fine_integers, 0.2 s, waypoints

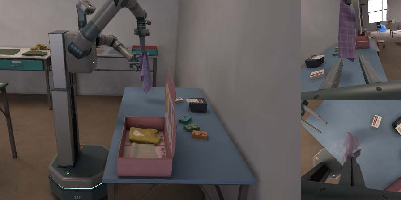R 489 18 408, 7 6 -100, 64 -77 0, 2. L 463 215 211, 22 -97 -10, -97 -22 0, 48. Base. Camera 531 -1984 752, 1 94 -34, 100 0 3
48868,1811,40788,-29242,-10501,-1283,175,46254,21466,21105,14567,-11577,13162,4794,0,0,0

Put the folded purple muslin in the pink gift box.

48817,1833,40808,-30272,-7410,-1313,0,46141,20936,20585,14803,-11206,13662,4784,-10,-2,2
